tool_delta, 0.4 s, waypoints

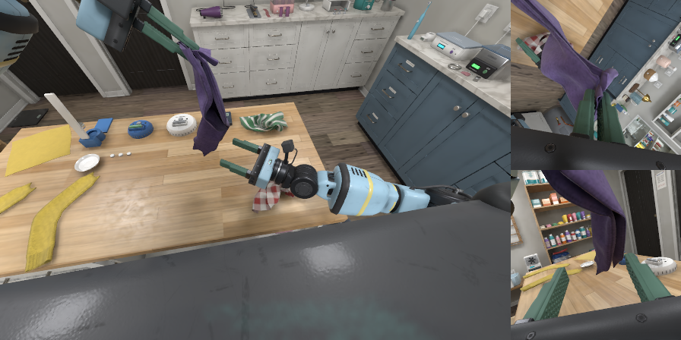R -65 369 317, -93 -17 33, 33 1 94, 70. L -109 126 328, 72 68 14, 56 -69 46, 6. Base. Head -10 55. Camera 1381, 0 82 57, 100 0 0

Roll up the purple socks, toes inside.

R501500507500499500506 L496501498500500500501 B500500500
